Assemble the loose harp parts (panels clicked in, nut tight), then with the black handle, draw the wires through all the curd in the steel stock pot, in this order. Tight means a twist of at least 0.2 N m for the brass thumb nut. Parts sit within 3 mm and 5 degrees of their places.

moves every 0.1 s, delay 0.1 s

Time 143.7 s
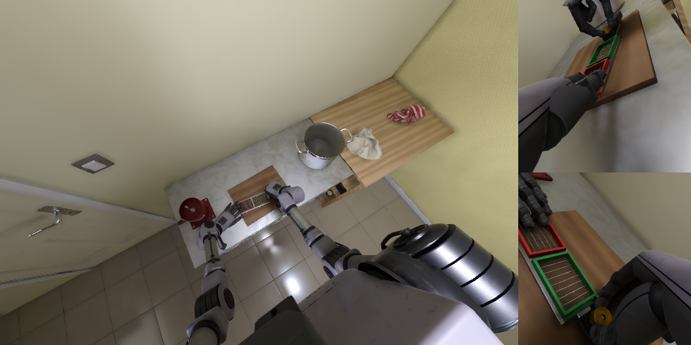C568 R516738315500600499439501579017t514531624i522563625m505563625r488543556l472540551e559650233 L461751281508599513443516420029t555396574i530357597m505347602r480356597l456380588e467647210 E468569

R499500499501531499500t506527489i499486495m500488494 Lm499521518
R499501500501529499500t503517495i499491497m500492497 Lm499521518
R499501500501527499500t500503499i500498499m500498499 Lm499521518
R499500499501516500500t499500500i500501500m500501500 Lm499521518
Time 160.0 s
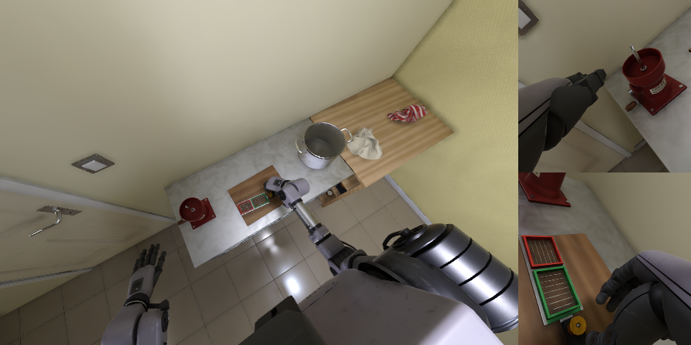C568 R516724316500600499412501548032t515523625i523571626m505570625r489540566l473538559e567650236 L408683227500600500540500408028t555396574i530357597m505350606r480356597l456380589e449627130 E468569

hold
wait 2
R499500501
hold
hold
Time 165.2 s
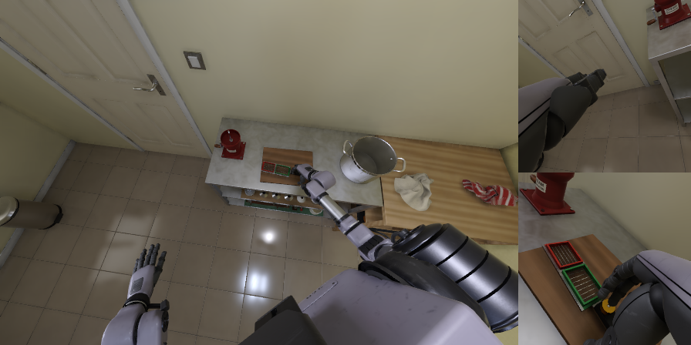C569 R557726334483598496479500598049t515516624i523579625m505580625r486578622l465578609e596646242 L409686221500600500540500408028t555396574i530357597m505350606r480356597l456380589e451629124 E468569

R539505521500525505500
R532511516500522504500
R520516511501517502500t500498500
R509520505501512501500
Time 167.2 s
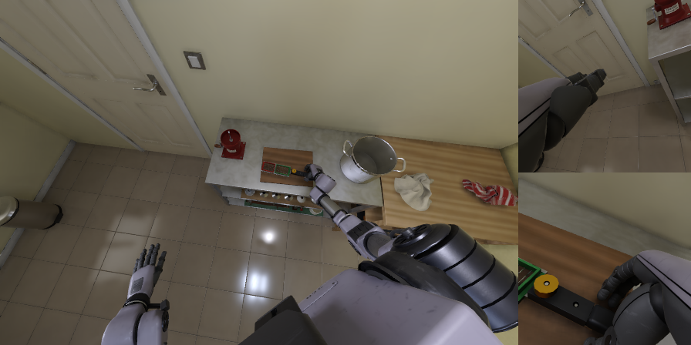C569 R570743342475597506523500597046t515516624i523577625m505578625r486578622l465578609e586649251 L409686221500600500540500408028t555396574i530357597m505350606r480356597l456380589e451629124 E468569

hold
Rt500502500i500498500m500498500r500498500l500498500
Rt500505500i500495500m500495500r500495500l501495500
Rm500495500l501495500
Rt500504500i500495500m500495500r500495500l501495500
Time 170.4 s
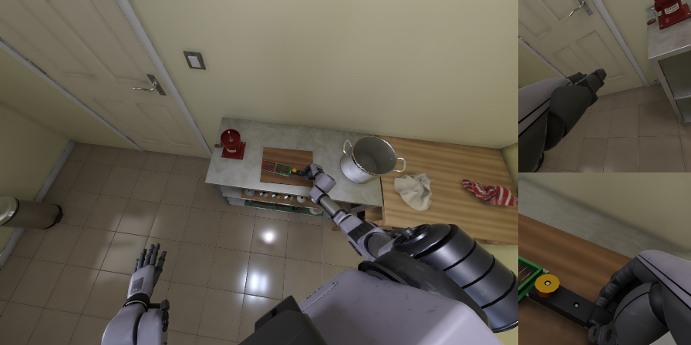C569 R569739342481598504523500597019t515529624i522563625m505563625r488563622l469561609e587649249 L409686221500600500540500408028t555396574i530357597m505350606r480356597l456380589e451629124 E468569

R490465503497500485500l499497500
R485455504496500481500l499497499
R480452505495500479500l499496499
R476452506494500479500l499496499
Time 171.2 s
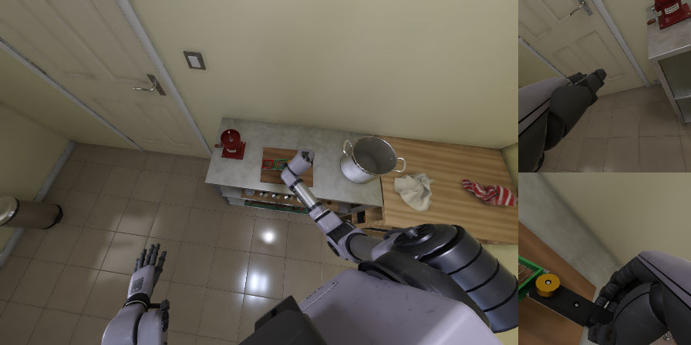C569 R554705346535593492523500597019t515529624i522564625m505563625r488563622l469562609e564652252 L409686221500600500540500408028t555396574i530357597m505350606r480356597l456380589e451629124 E468569

R459466511494500478500l499496499
R455468512495500478500l499497500
R454473511495500478500l499497500
R452476512494500478500l499497499
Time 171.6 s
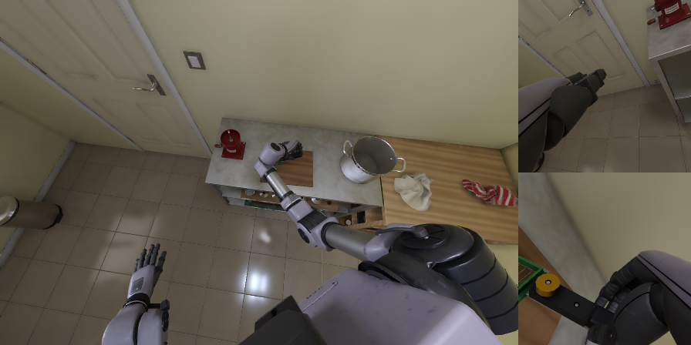C569 R535689350566574484524500597019t515529624i522564625m505563625r488563622l469562609e539647263 L409686221500600500540500408028t555396574i530357597m505350606r480356597l456380589e451629124 E468569

R453478512494499478500l499496499
R453476512495499479500l499496499
R459469510496500481500l498497500
R469458508496500484500i497470486l498498500
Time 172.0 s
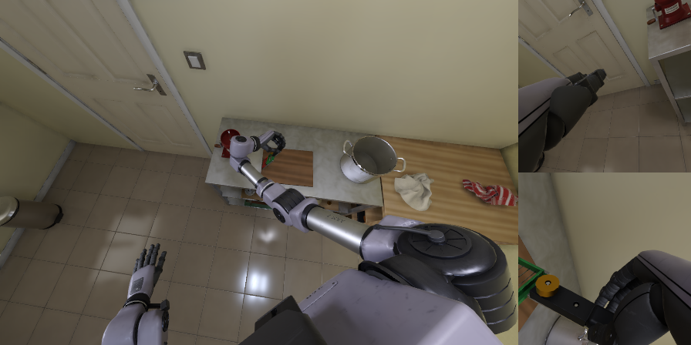C569 R519679354583552480523500597019t516529624i522564626m505563625r488562621l469561609e520631278 L409686221500600500540500408028t555396574i530357597m505350606r480356597l456380589e451629124 E468569

R478451506497500486500l498498500
R486449503497500487500l498497499
R494446501496500487500l498497499
R506447499497500489500l498498500
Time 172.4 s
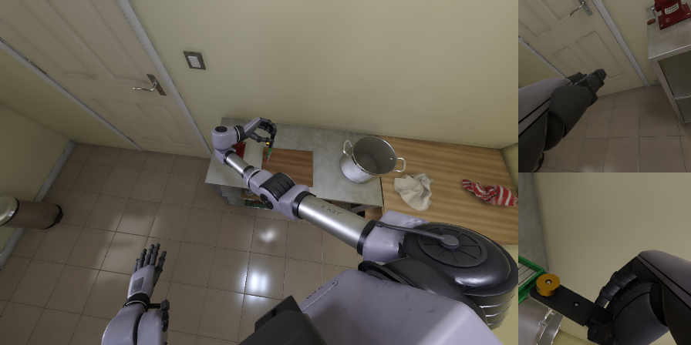C569 R513653356592532478523500597019t516529624i522564626m505563625r488562621l469561609e513623283 L409686221500600500540500408028t555396574i530357597m505350606r480356597l456380589e451629124 E468569

R520452496498500492500l498498500
R532457493l498498500
R541465494l498497499
R549475496l498497499
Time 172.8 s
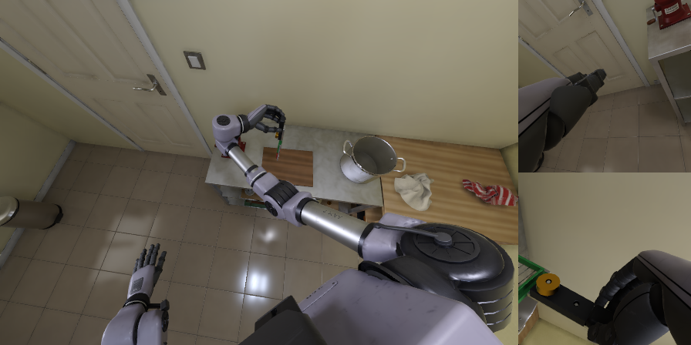C569 R527637353594527478523500597019t516529624i522564626m505563625r488562622l469561609e520632277 L409686221500600500540500408028t555396574i530357597m505350606r480356597l456380589e451629124 E468569

R554487499l498498500
R556495502500500498500l498499500
R556499504l498498500
R555500504l498497499
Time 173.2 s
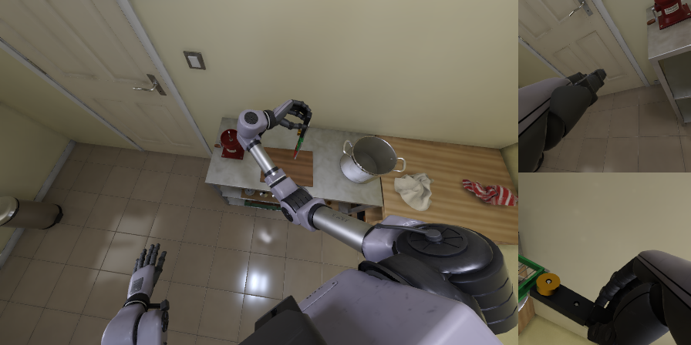C569 R551635354594526478523500597019t516530624i522564626m505563625r488562622l469561609e536641275 L409686221500600500540500408028t555396574i530357597m505350606r480356597l456380589e451629124 E468569

R555500503l498497499
R556500503t506550470l498498500
R557499504l498499500
R557499504l498498500
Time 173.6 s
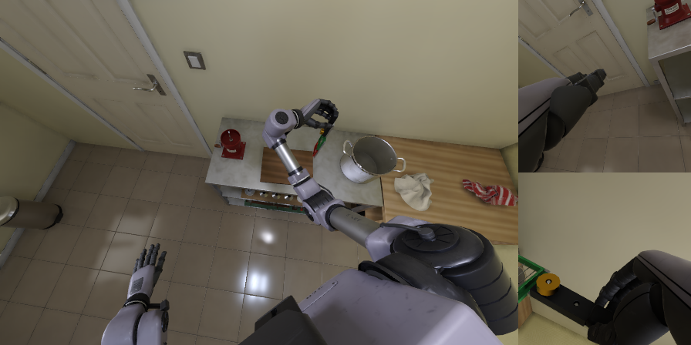C569 R575635355594526478523500597019t516529624i522564626m505563625r488562622l469561609e556645276 L409686221500600500540500408028t555396574i530357597m505350606r480356597l456380589e451629124 E468569

R557500504l498497500
R557500503l498497500
R556499503l498497499
R557499503l498497499
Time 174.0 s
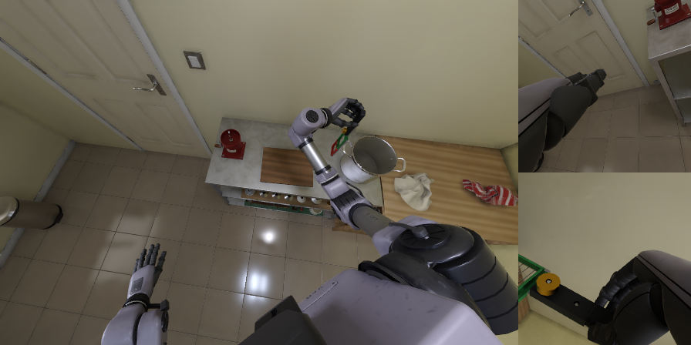C569 R599635357594526478523500597019t516529624i522564626m505563625r488562622l469561609e581643277 L409686221500600500540500408028t555396574i530357597m505350606r480356597l456380589e451629124 E468569

R555500503l498497499
R555500503l498498500
R557499504l498499500
R557499504l498498500
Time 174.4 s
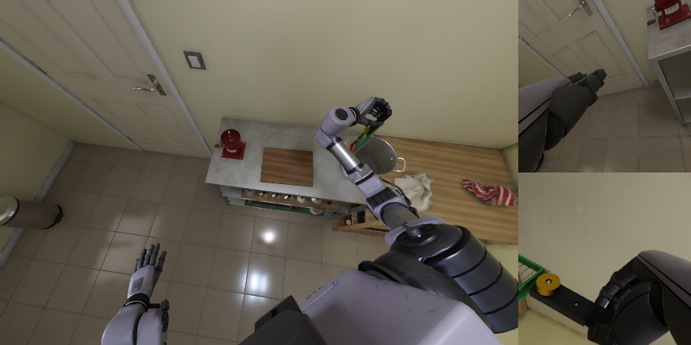C569 R621636358594526478523500597019t516529624i522564626m505563625r488562622l469561609e607632276 L409686221500600500540500408028t555396574i530357597m505350606r480356597l456380589e451629124 E468569

R552499503l498497500
R549500502l498497500
R542499503l498497499
R533499502l498497499
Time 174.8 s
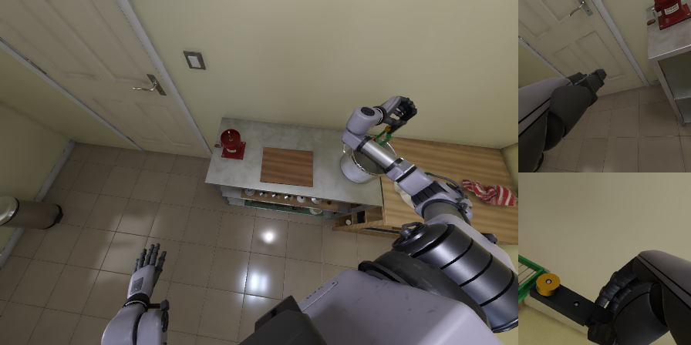C569 R643636359594526478523500597019t516529624i522564626m505563625r488562622l469561609e627614275 L409686221500600500540500408028t555396574i530357597m505350606r480356597l456380589e451629124 E468569

R522499502l498497499
R510499501l497498500
Rl497499500
Rl497498500
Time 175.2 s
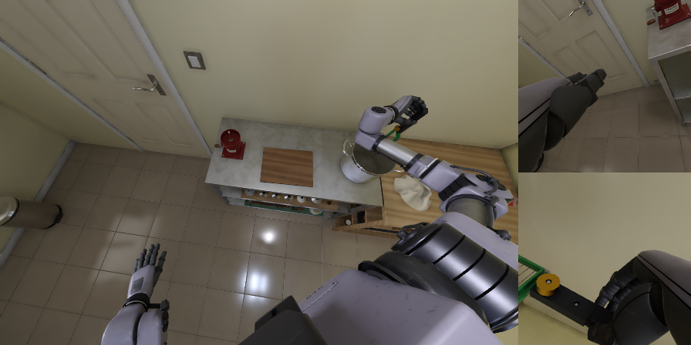C569 R647636360594526478523500597019t516529624i522564626m505563625r488562622l469561609e632605276 L409686221500600500540500408028t555396574i530357597m505350606r480356597l456380589e451629124 E468569

Rl497498500
Rt506550470l497498500
Rl497497499
Rl498497499
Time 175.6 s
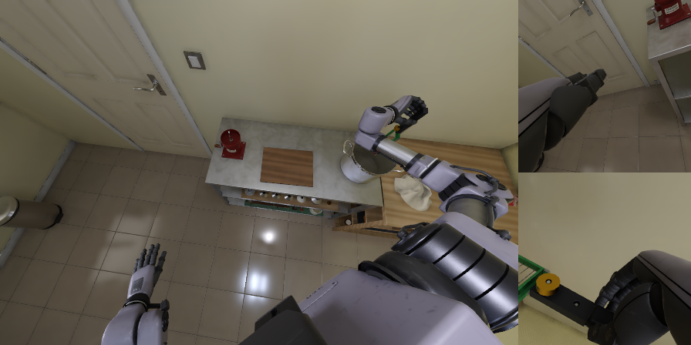C569 R647636360594526478523500597019t516529624i522564626m505563625r488562622l469561609e632605276 L409686221500600500540500408028t555396574i530357597m505350606r480356597l456380589e451629124 E468569

R502499500l497498500
R506499500l497499500
R508499501l497498500
Rl497498500
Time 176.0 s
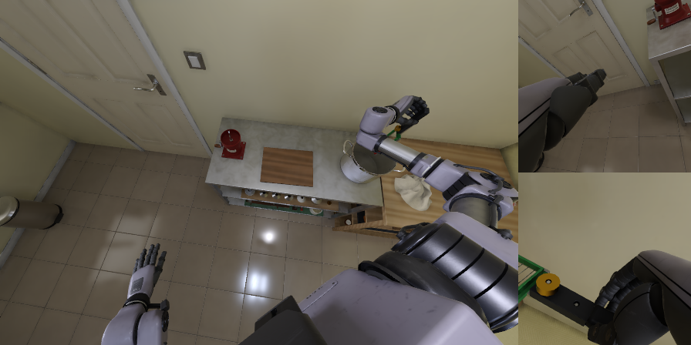C569 R649636360594526478523500597019t515529624i522564626m505563625r488562622l469562609e633602276 L409686221500600500540500408028t555396574i530357597m505350606r480356597l456380589e451629124 E468569

Rl497498500
R500499500t506549470l497497500
Rl497497499
Rl497497499
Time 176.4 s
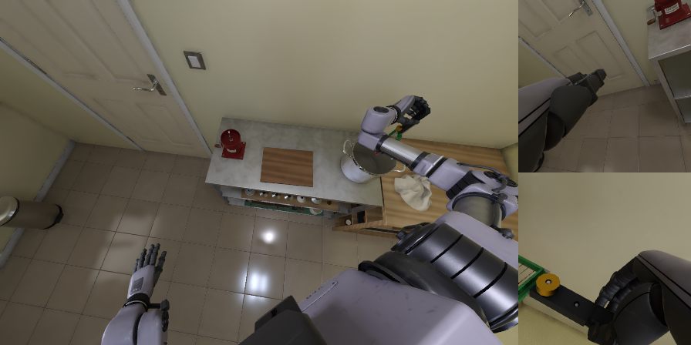C569 R649636360594526478523500597019t515529624i522564626m505563625r488562622l469561609e634602277 L409686221500600500540500408028t555396574i530357597m505350606r480356597l456380589e451629124 E468569

Rl497497500
Rl497499500
Rl497498500
Rl497497499
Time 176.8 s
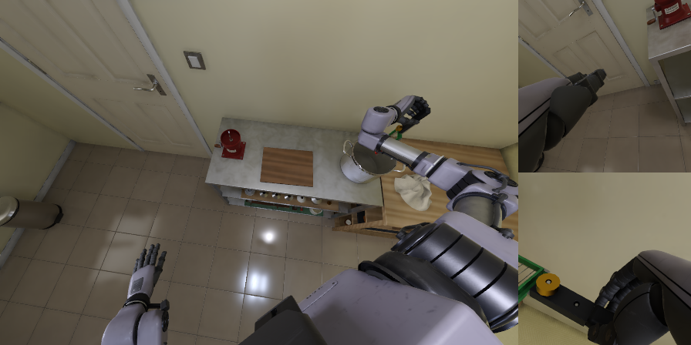C569 R649636360594526478523500597019t515529624i522564626m505563625r488562622l469562609e634602277 L409686221500600500540500408028t555396574i530357597m505350606r480356597l456380589e451629124 E468569

Rt505549470l497498500
Rl497498500
Rl497498500
Rl497497499
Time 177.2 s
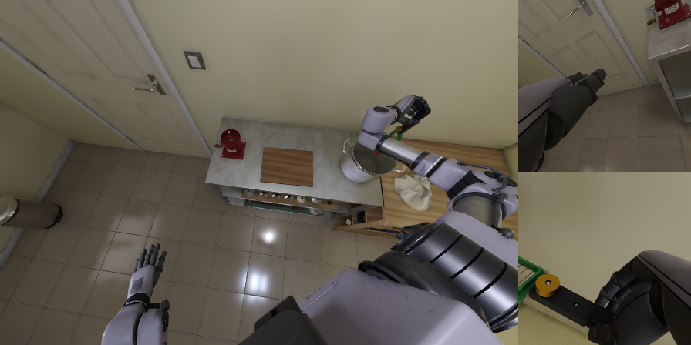C569 R649636360594526478523500597019t515529624i522564626m505563625r488563622l469562609e633602277 L409686221500600500540500408028t555396574i530357597m505350606r480356597l456380589e451629124 E468569

Rl497497499
Rl497498500
Rl497498500
R501501500l497498500
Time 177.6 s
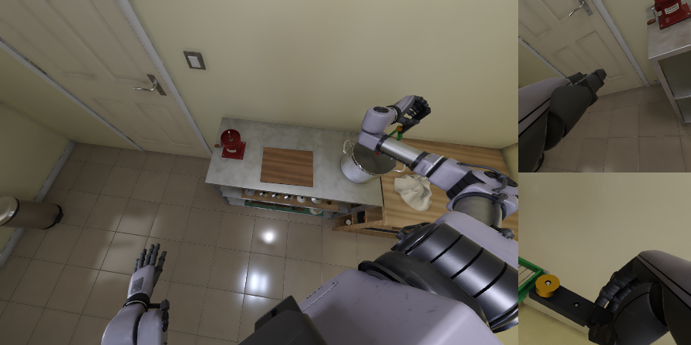C569 R649636360594526478523500597019t514529624i522564626m505563625r488563622l469563609e633602277 L409686221500600500540500408028t555396574i530357597m505350606r480356597l456380589e451629124 E468569

R501505500499500500500l497497500
R501511500l497497500
R501521500498500501500t507549470l497497499
R501529500497499501500l497496499
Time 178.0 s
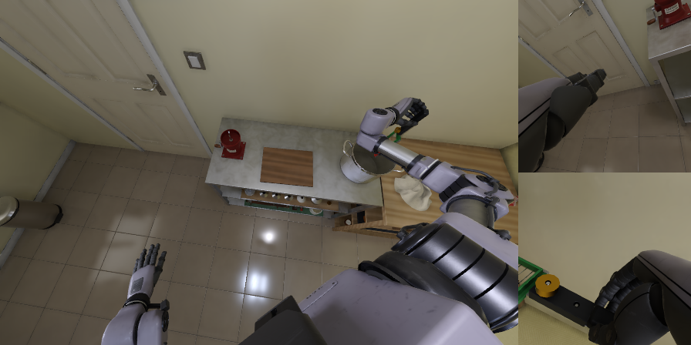C569 R649643360594526477523503597019t515529624i522564626m505563625r488563622l469562609e630609275 L409686221500600500540500408028t555396574i530357597m505350606r480356597l456380589e451629124 E468569

R501534499498499501500l497497499
R500535499499499501500l497498500
R500536500l496499500
R500537500l496499500
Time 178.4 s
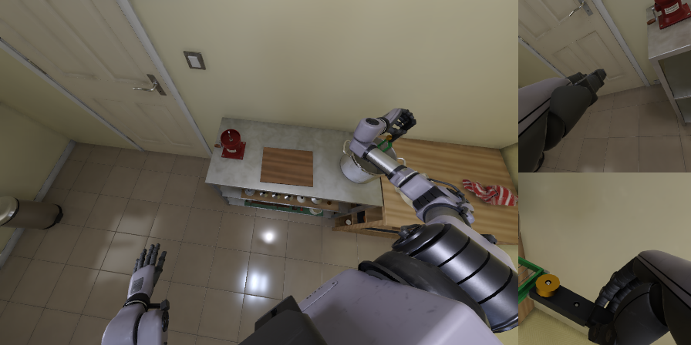C569 R650656359594527477522505597019t515529624i522564626m505563625r488563622l469562609e622623271 L409686221500600500540500408028t555396574i530357597m505350606r480356597l456380589e451629124 E468569

R500536500l497498500
R500535500l497498500
R500529500l497498500
R500523501l497498500
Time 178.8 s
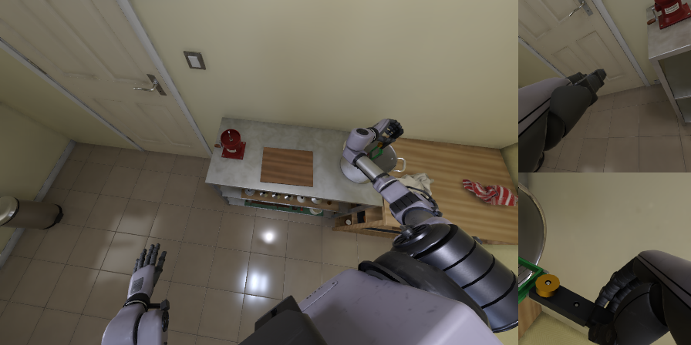C569 R650671359594527478522505597019t515529624i522564626m505563625r488563622l469563609e612631271 L409686221500600500540500408028t555396574i530357597m505350606r480356597l456380589e451629125 E468569

R500515501l497498500
R500510500l497497500
R500504500l497497500
R500501500l497497499
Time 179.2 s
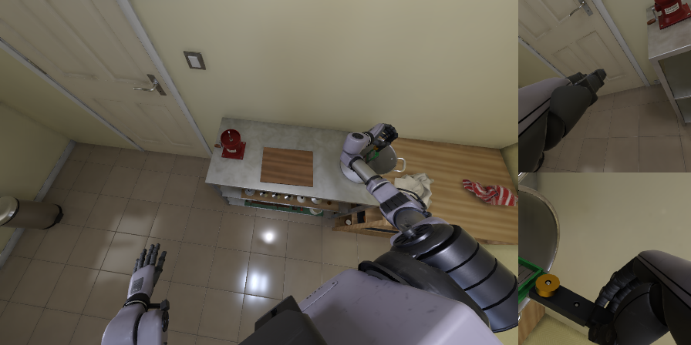C569 R649676359594527478522504597019t515529624i522564626m505563625r488563622l469562609e609634271 L409686221500600500540500408028t555396574i530357597m505350606r480356597l456380589e451629124 E468569

Rl497497499
Rl496497500
Rl496499500
Rl496498500
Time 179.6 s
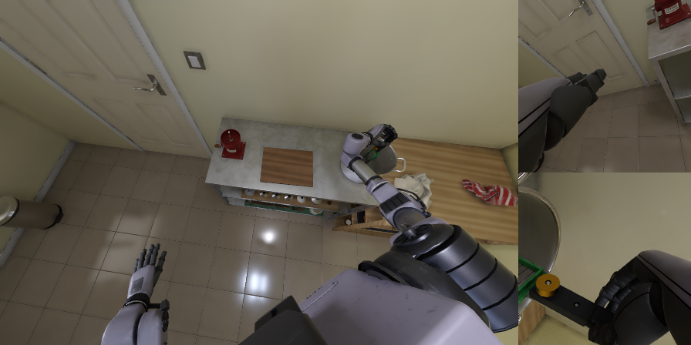C569 R649676359594527478522504598019t515529624i522564626m505563625r488563622l469562609e609634271 L409686221500600500540500408028t555396574i530357597m505350606r480356597l456380589e451629124 E468569

R501498500l496497500
Rl496498500
Rl496497500
Rl496497499
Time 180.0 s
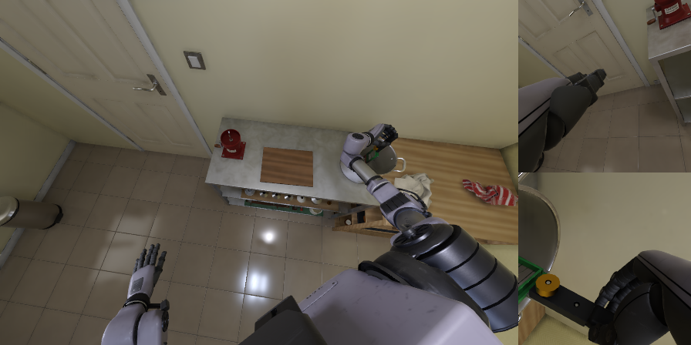C569 R650676359594527478522505598019t515529624i522564626m505563625r488563622l469562609e609633271 L409686221500600500540500408028t555396574i530357597m505350606r480356597l456380589e451629124 E468569

Rl496497499
Rl496498500
R494502499l496499500
R486506497t507549471l496498500
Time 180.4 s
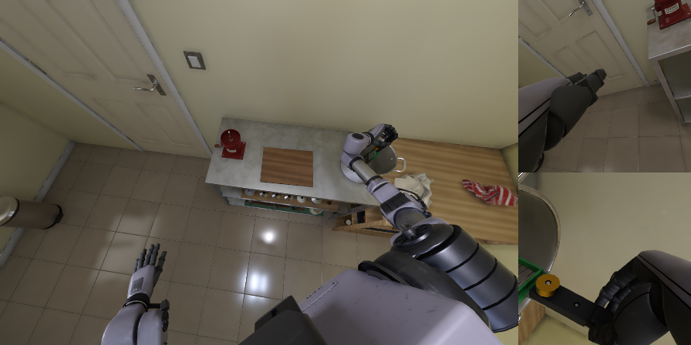C569 R649676359594527478522504598019t515529624i522564626m505563625r488563622l469562609e609634271 L410686221500600500540500408028t555396574i530357597m505350606r480356597l456380589e451629124 E468569

R475510494i497469485l496498500
R468512493l496498500
R464511493l496498500
R463508493l496498500
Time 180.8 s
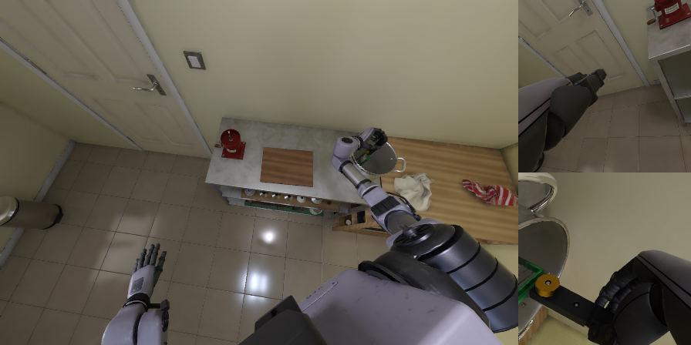C569 R636681356594527478522504598019t515529624i522564626m505563625r488563622l469562609e601639268 L409686221500600500540500408028t555396574i530357597m505350606r480356597l456380589e451629124 E468569

R478504488l496498500
R500502479l496498500
R520500475l496498500
R527499475
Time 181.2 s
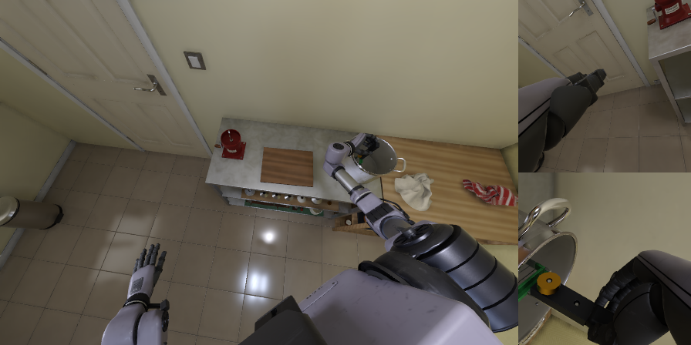C569 R634683348594527478522504598019t516529624i522564626m505563625r488562622l469562609e603640262 L409686221500600500540500408028t555396574i530357597m505350606r480356597l456380589e451629124 E468569

R529498480l500498500
R531499484
R532500490499500499500
R534499494
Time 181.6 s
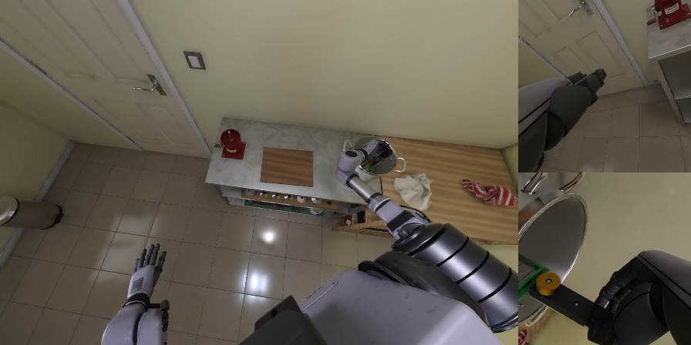C569 R648682341594527478521505598019t515529624i522564626m505563625r488562622l469561609e615634257 L409686221500600500540500408028t555396574i530357597m505350606r480356597l456380589e451629124 E468569

R535499500t506549471r500492497l500497499
R535499504
R533499509
R532499513
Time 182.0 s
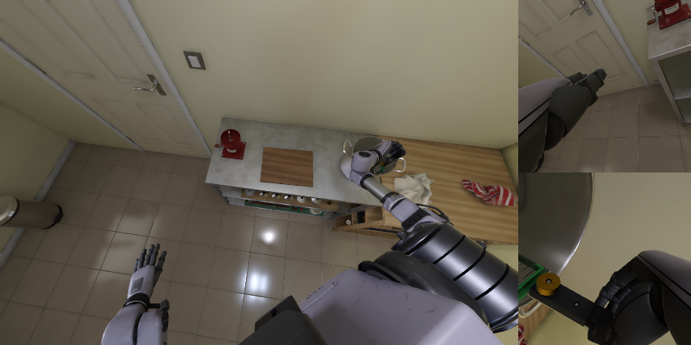C569 R663682343594526478522505597019t515529624i522564626m505563625r488562622l469561609e621629259 L409686221500600500540500408028t555396574i530357597m505350606r480356597l456380589e451629124 E468569

R513498514m500484492l500499500
R487499512
R468500510
R463500509
